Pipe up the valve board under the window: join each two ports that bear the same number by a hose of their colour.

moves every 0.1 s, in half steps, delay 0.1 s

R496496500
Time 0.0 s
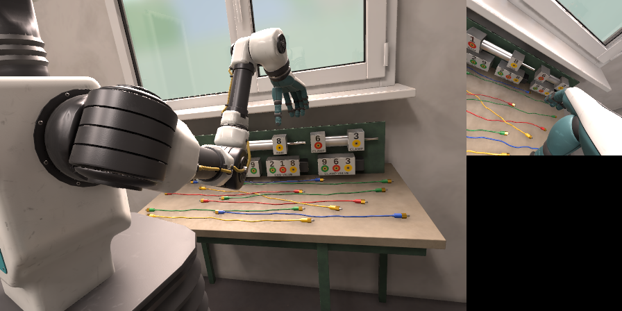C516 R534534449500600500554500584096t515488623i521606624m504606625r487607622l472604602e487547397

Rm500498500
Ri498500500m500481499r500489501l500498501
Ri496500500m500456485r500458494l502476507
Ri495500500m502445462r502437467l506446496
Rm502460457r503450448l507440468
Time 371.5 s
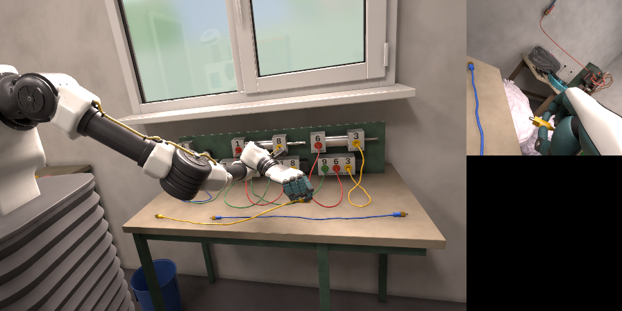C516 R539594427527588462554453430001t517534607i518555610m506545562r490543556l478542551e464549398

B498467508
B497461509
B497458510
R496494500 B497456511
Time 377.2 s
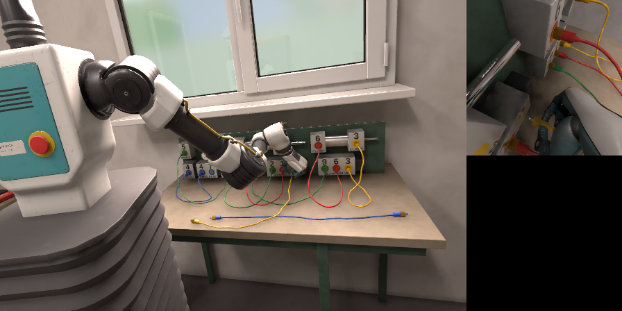C516 R546606511479587545591534478001t518534607i518555610m506545562r490544555l478542550e497557420

R501496512
R502496510
R502496506
Rt502517490i505480485m500500501r500499500
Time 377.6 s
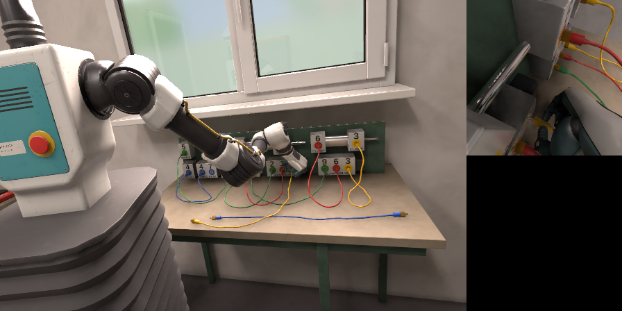C516 R546606514479587545592534478001t517534607i518555610m506545562r490544555l478542550e495557424

Rt503519488i506477482
Rt503522486i506475479
Rt504524484i507473477
R498494506498504500500t505528479i508471472
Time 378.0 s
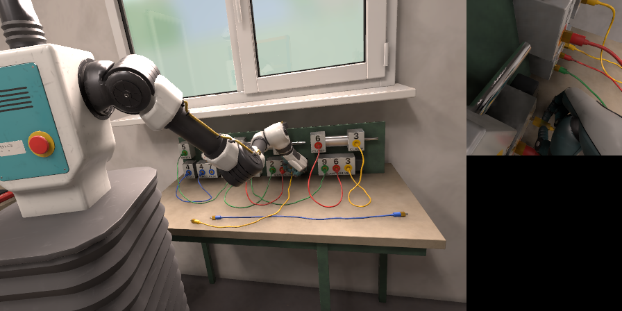C516 R546606514479587545592534478001t517534607i518555610m506545563r490543555l478542550e495556424

R498492510496510502500
R497492516496514502500t505527480
R499490520496516502500i508470473
R499490522496514500500
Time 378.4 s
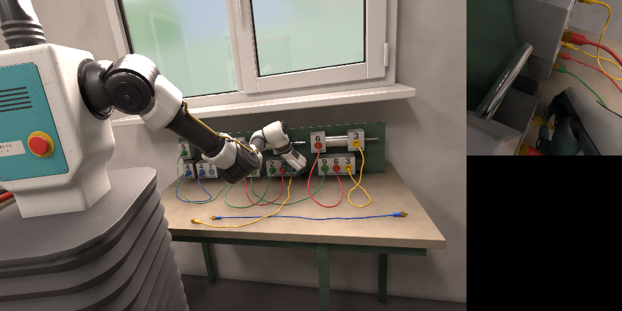C516 R546606515481588544590534471000t516535606i518556609m506545563r490543555l478542550e494556428

R501488524496514500500
R501490526498512500500
R501490526498510500500
R501490524498508500500
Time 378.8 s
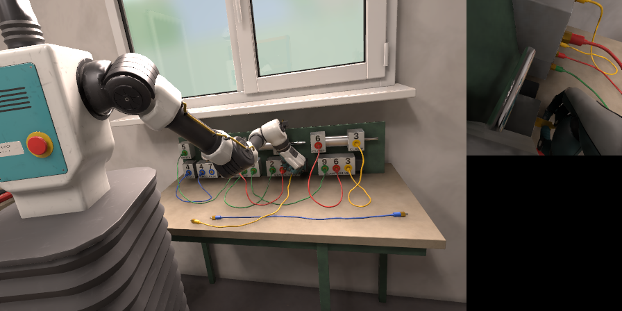C516 R547606516484589543586533462000t514536606i518557609m506545563r490543555l478542550e491554434

R501488526500506500500
R501488528
R501488530
hold
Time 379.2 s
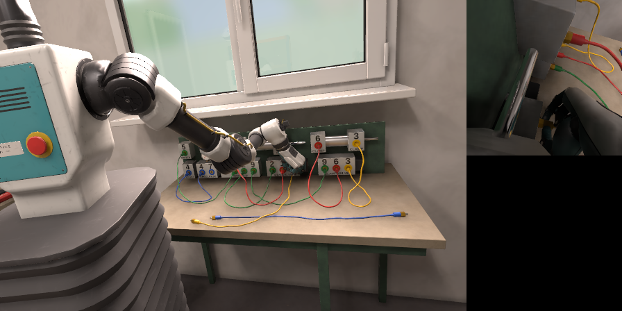C516 R547606517486590542584533458000t512537605i518557609m506545563r490543555l478542550e489553438

hold
hold
R501488522506492498500
R501490516510484498500
R501492512512478499500
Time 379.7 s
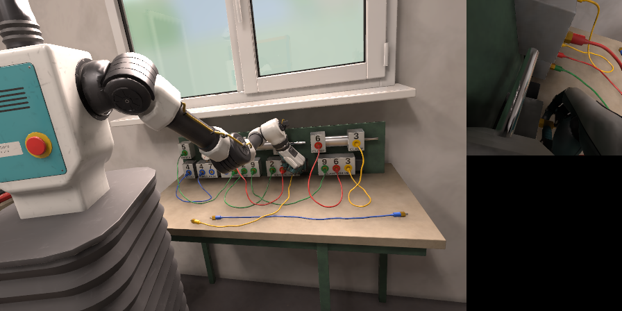C516 R547606517486590542584533458000t512537605i518558609m506545563r490543555l478542550e489553438

R502494506510478498500
R502494502510478496500
R502496500510478496500
R500496500
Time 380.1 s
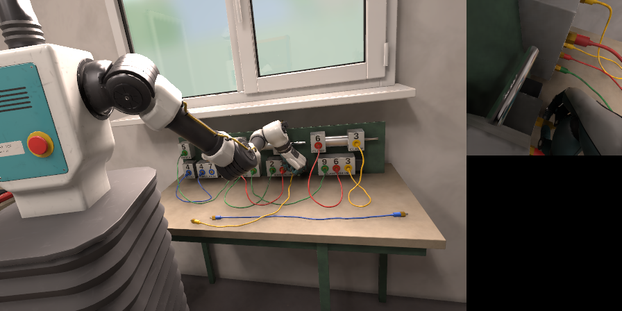C516 R547606517481587545590534472000t515536605i518557609m506545563r490543555l478542550e493555431

R500494502
hold
hold
R500494498500498500500
R500496494
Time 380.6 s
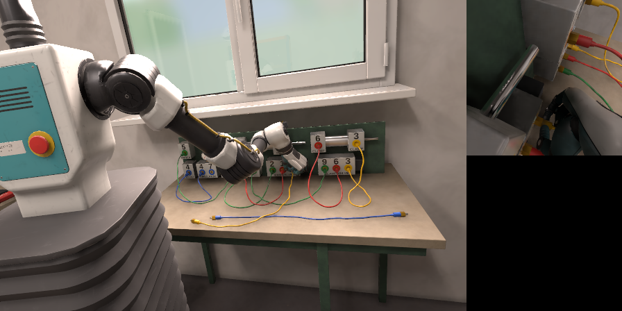C516 R547606516479586546592534478000t516536606i518557609m506545563r490543555l478542550e494556427

R500496492498500502500
hold
hold
hold
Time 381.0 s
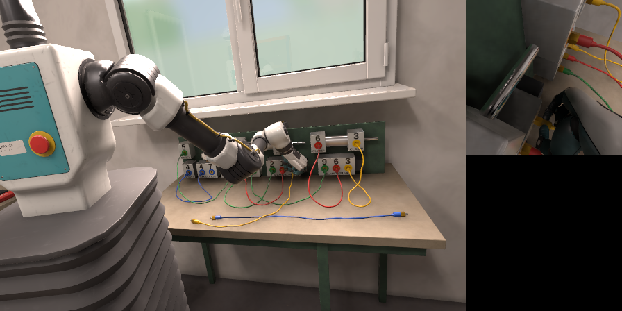C516 R547606516478586545591534478000t517536606i518557609m506545563r490543555l478542550e495556427

Rt502514491i504482489
Rt499500500i500499500
Rt500498500i500502500
Rt500496500i499504500
Rt500492499i499511498m500499503r500499502l500499501
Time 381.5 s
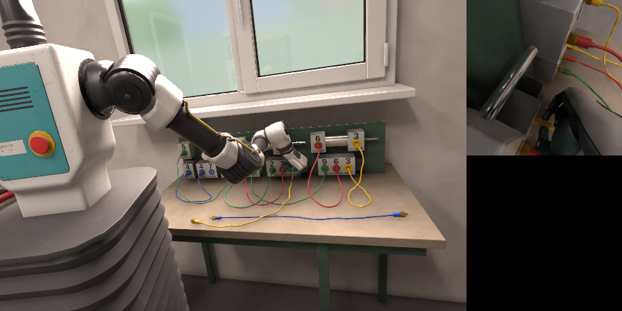C516 R547606516478586545591534478003t517533607i518559610m506545563r490543555l478542550e495556427

Rt500489501i499511498m500499507r500498506l501498505
Rt501494500i500506499m500498507r500499504l500499504
Rt501499500m500500506r500497504l501498504
R500490496t500502500i500499500m500500505r500499505l501499504
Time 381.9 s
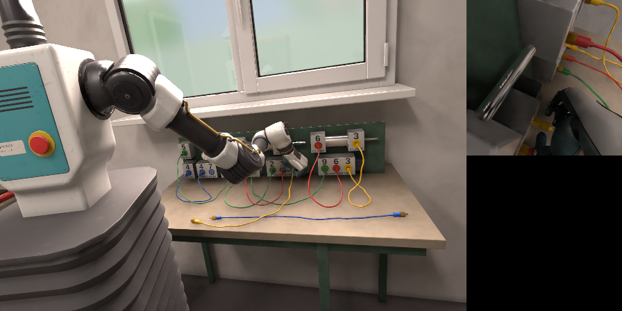C516 R547606515478586545591534478017t517524607i517569608m506543570r490541560l478540555e495556427

R504482494502500500500t500502500l501499504
R507472484r500501503
R505464472m500500501r500500502
R492466452496496498500l500500501
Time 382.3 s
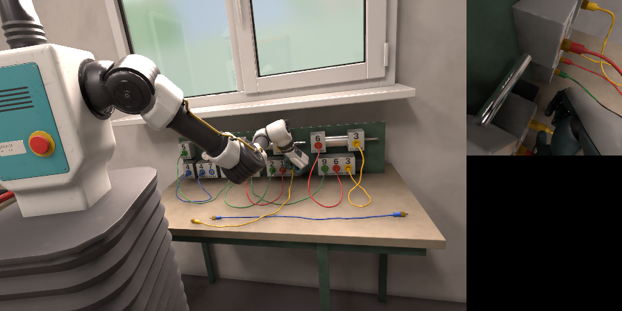C516 R548603514478586546591535478015t517526607i517568608m506543574r490540565l479539559e497555425

R477474433490490496500
R454488418484482491500
R430496411483472485500
R410506412483462483500
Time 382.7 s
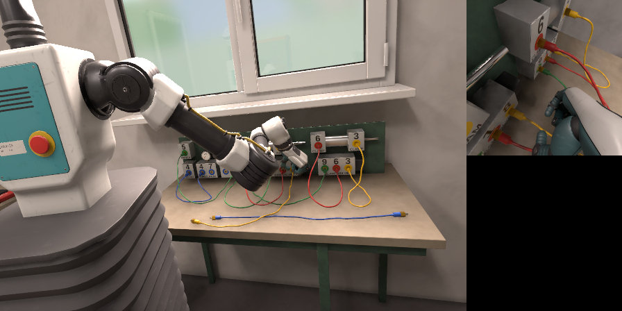C516 R543600500479590538594529484014t517526607i517568608m506543574r490540566l479539560e504554410

R400514418487458483500
R397520423489458487500
R393524425492456492500
R395522427494456496500
